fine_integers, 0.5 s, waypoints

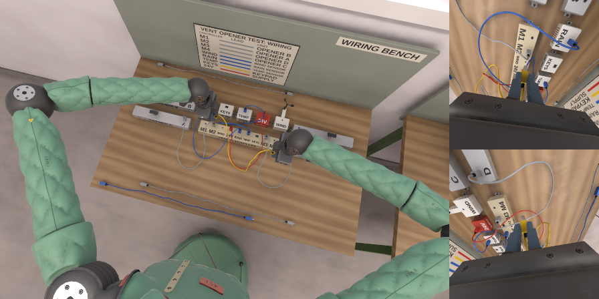R 641 -170 176, 2 23 -97, -100 -1 -2, 13. L 738 116 174, -1 -24 -97, 100 -1 -1, 13. Base. Camera 304 -46 1265, 27 7 -96, 24 -97 0
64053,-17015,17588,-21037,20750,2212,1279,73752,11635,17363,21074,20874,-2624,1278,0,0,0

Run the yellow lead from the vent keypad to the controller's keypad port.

72710,-10634,15656,-18831,18903,5399,0,83513,9854,15263,18970,18934,-5889,0,1,-6,-2
